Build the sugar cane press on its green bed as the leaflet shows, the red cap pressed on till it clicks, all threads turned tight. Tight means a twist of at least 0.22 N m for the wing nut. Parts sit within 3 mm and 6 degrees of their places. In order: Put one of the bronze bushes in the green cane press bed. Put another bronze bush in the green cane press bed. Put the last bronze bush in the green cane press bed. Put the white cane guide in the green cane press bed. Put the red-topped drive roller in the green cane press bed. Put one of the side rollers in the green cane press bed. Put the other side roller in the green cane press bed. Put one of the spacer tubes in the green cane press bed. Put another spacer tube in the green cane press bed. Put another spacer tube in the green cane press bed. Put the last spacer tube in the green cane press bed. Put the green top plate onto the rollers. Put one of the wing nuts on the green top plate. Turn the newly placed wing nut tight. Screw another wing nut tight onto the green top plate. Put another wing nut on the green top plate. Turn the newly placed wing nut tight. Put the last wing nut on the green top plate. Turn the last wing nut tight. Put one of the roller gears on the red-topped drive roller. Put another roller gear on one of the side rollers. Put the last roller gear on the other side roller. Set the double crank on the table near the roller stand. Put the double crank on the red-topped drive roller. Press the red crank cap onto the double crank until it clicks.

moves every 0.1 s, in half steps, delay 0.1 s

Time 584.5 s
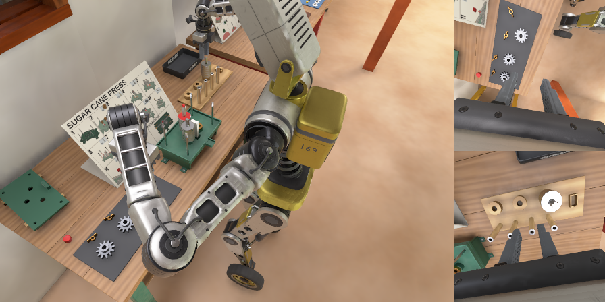C552 R486699542500600499545500589030e555630529 L453670358500600500592500461042e483633295

R503524556502504501500
R500524532
R500522513
R501514503
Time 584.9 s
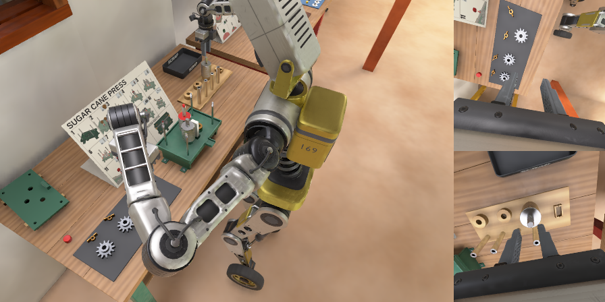C552 R487704555500600500547500588030e552634529 L453670358500600500592500461042e483633295

hold
R500500500
hold
R500502500
R500512500
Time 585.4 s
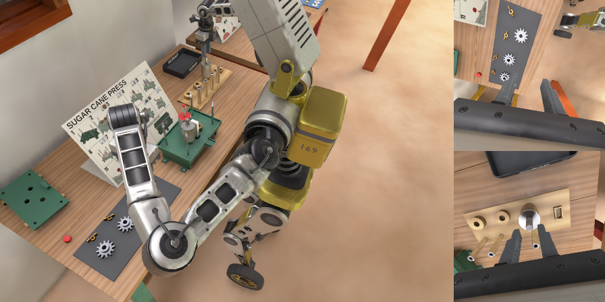C552 R487706555500600500547500588030e552634529 L453670358500600500592500461042e483633295

R500524500
R497532501
R499532502
R500526500
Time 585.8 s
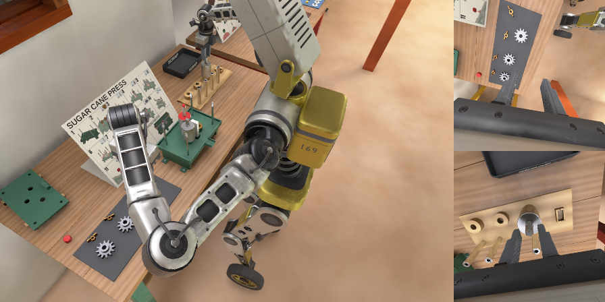C552 R487712556500600500547500588030e551636529 L453670358500600500592500461042e483633295

R500518500
R500510500
hold
hold
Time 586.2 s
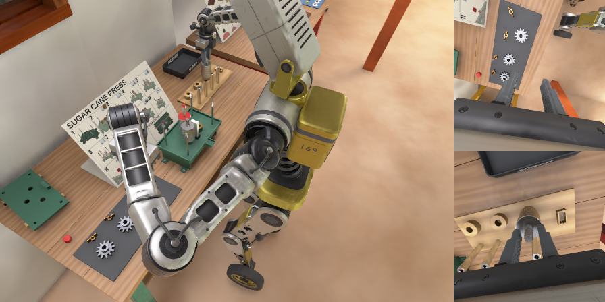C552 R487715556500600500547500588030e550638529 L453670358500600500592500461042e483633295

R500500500500500500470
hold
hold
R500500500
R500496500
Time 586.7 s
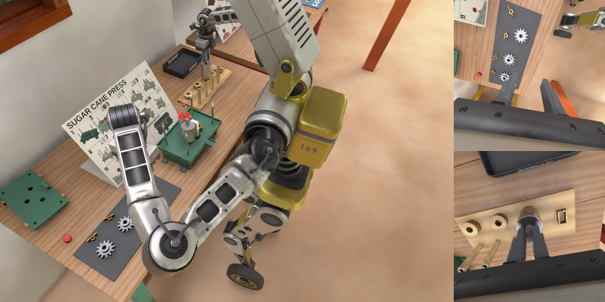C552 R487715556500600500547500588013e550638528 L453670358500600500592500461042e483633295

R500478500
R500454500
R497420497e511464499
R497394489
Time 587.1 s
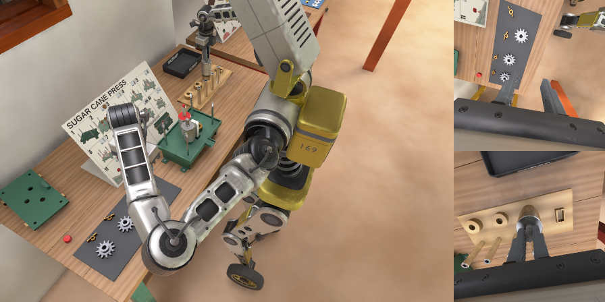C552 R487710556501600500547500588013e551637529 L453670358500600500592500461042e483633295

R498400461499498502500
R500420430499494502500
R499436411500492500500
R499442407500494500500
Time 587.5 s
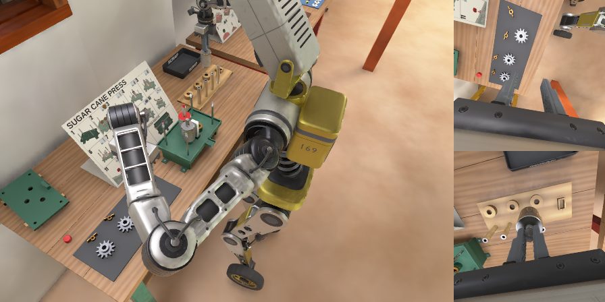C552 R487692545500600500545500589013e556629529 L453670358500600500592500461042e483633295

R498450403500494500500
R499454401500492500500e504476495
R497456398499492502500e496474492
R497458398500492500500e490474491
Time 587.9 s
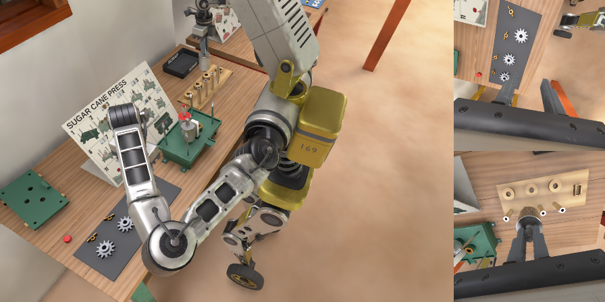C552 R486682524500600500540499592013e558624528 L453670358500600500592500461042e483633295

R499460399500492500500e480476489
R499460399500494500500e479470487
R499460399497494501500e474468483
R499460399498492499500e469466479
